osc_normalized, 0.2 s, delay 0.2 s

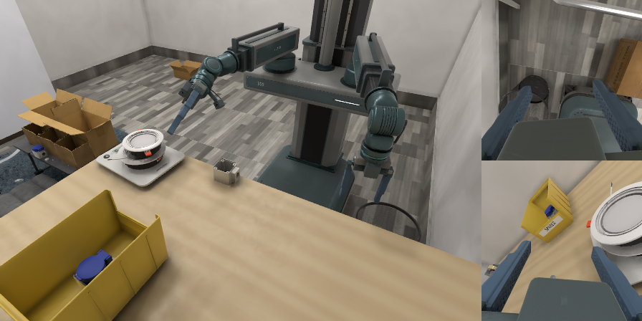R 694 -193 871, 95 18 -27, -9 -64 -76, 80. L 536 301 697, 0 0 -100, 26 -97 0, 80. Camera 1187 304 1262, -68 -40 -61, -50 86 -1

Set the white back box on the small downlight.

[-0.017, 0.157, -0.059, -0.217, 0.037, 0.042, -1.00, 0.000, 0.000, 0.000, 0.000, 0.000, 0.000, -1.00]
